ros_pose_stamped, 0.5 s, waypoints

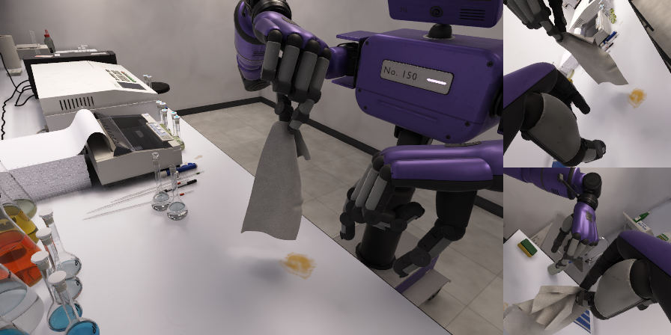R 856 149 352, 37 30 -88, 8 93 35, 0, tips 27 72 215, 29 97 217, 11 79 110, -18 75 98, -39 73 89. L 857 400 221, 30 -9 -95, -30 94 -18, 44, tips 26 -33 218, 26 -131 219, 11 -76 130, -17 -70 115, -37 -68 104. Camera 1256 593 583, -50 -71 -50, -83 56 4
right_pose: {position: {x: 0.8560, y: 0.1494, z: 0.3521}, orientation: {x: 0.071, y: 0.967, z: 0.167, w: 0.178}}
right_gripper: {position: 0.0000}
right_thumb: {thumb_x: 0.0273, thumb_y: 0.0718, thumb_z: 0.2149}
right_index: {index_x: 0.0286, index_y: 0.0970, index_z: 0.2172}
right_middle: {middle_x: 0.0113, middle_y: 0.0786, middle_z: 0.1097}
right_ring: {ring_x: -0.0176, ring_y: 0.0755, ring_z: 0.0980}
right_little: {little_x: -0.0390, little_y: 0.0729, little_z: 0.0887}
left_pose: {position: {x: 0.8571, y: 0.4003, z: 0.2206}, orientation: {x: -0.166, y: 0.973, z: -0.069, w: 0.143}}
left_gripper: {position: 0.0442}
left_thumb: {thumb_x: 0.0262, thumb_y: -0.0332, thumb_z: 0.2180}
left_index: {index_x: 0.0264, index_y: -0.1307, index_z: 0.2194}
left_middle: {middle_x: 0.0112, middle_y: -0.0764, middle_z: 0.1301}
left_ring: {ring_x: -0.0171, ring_y: -0.0700, ring_z: 0.1153}
left_little: {little_x: -0.0374, little_y: -0.0682, little_z: 0.1039}

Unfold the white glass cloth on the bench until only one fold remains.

right_pose: {position: {x: 0.8561, y: 0.1492, z: 0.3521}, orientation: {x: 0.071, y: 0.967, z: 0.167, w: 0.178}}
right_thumb: {thumb_x: 0.0299, thumb_y: 0.0956, thumb_z: 0.2056}
right_index: {index_x: 0.0330, index_y: 0.0720, index_z: 0.2070}
right_middle: {middle_x: 0.0111, middle_y: 0.0789, middle_z: 0.1099}
right_ring: {ring_x: -0.0176, ring_y: 0.0752, ring_z: 0.0983}
right_little: {little_x: -0.0375, little_y: 0.0729, little_z: 0.0896}
left_pose: {position: {x: 0.8571, y: 0.4001, z: 0.2206}, orientation: {x: -0.166, y: 0.973, z: -0.069, w: 0.143}}
left_thumb: {thumb_x: 0.0262, thumb_y: -0.0330, thumb_z: 0.2180}
left_index: {index_x: 0.0260, index_y: -0.1307, index_z: 0.2193}
left_middle: {middle_x: 0.0111, middle_y: -0.0763, middle_z: 0.1301}
left_ring: {ring_x: -0.0173, ring_y: -0.0702, ring_z: 0.1148}
left_little: {little_x: -0.0371, little_y: -0.0682, little_z: 0.1040}
